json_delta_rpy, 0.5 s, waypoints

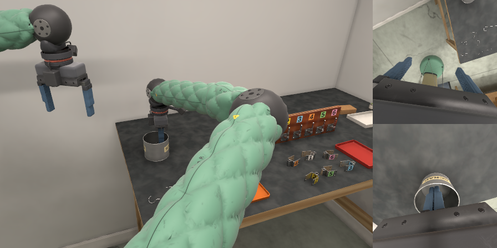R 946 -53 65, 0 0 -100, -92 -40 0, 1. L 636 81 329, 0 0 -100, 0 -100 0, 110. Camera 83 -378 631, 85 22 -47, 25 -97 -1

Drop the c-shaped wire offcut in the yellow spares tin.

{"right": {"position": {"x": -1.1, "y": 0.4, "z": 0.0}, "grip": 0.20}, "left": {"position": {"x": -0.3, "y": -0.2, "z": 0.1}, "rotation": {"roll": 0.1, "pitch": -0.1, "yaw": 0.0}}}
